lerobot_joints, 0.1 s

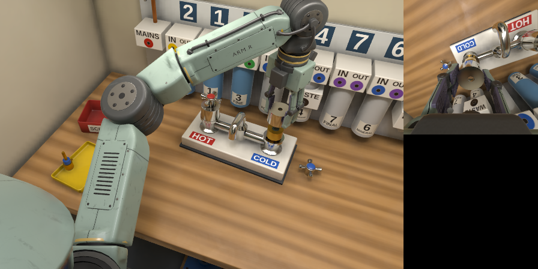R joints -20 110 73 72 -105 -111 150, 760 -178 170, 0 0 -100, 46 89 0, 49. Torso joints 584. Camera 154 -194 689, 65 23 -72, 34 -94 1
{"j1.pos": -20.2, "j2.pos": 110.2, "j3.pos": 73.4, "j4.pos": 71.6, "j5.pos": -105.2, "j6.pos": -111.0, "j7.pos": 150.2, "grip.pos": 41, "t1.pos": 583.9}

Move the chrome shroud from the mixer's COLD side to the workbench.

{"j1.pos": -21.8, "j2.pos": 111.1, "j3.pos": 71.4, "j4.pos": 74.6, "j5.pos": -107.0, "j6.pos": -112.2, "j7.pos": 150.7, "grip.pos": 33, "t1.pos": 583.4}
